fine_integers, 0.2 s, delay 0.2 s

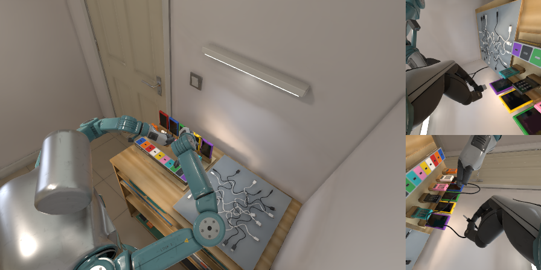R 600 35 1140, 71 -3 -70, 13 99 8, 0, tips 20 36 106, 19 53 107, 7 46 62. L 549 154 1079, 85 13 -52, -15 99 0, 3, tips 15 -33 124, 16 -57 125, 7 -45 63. Base. Camera 161 -456 1843, 49 50 -71, 77 -63 9
59964,3488,113986,1885,23392,313,0,2038,3631,10588,1891,5338,10747,655,4568,6210,54906,15364,107923,-1560,21116,932,331,1517,-3280,12408,1585,-5739,12523,656,-4481,6324,0,0,0

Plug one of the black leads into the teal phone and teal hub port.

64263,6795,108601,-1107,21787,941,49,2035,4731,9989,2101,4239,9950,655,4566,6219,57238,20722,108910,-1990,20611,1146,0,1818,-5778,11410,2034,-3405,11448,653,-4478,6306,2,4,5
